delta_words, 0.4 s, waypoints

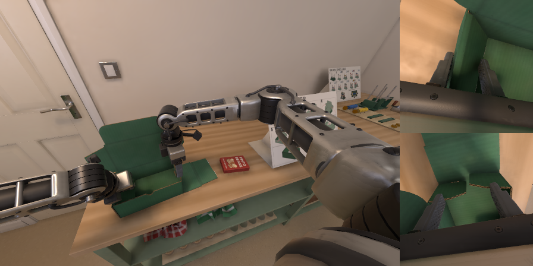R -90 397 343, -1 100 1, 42 1 -91, 73. L -272 434 267, -15 88 45, 90 -6 42, 42. Base. Head -29 35. Camera 479, 0 58 82, 100 0 0

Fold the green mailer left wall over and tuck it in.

R right 1 down 10 tipnear 1 L left 2 down 19 tipnear 2 tipleft 3 close 4 B500500500
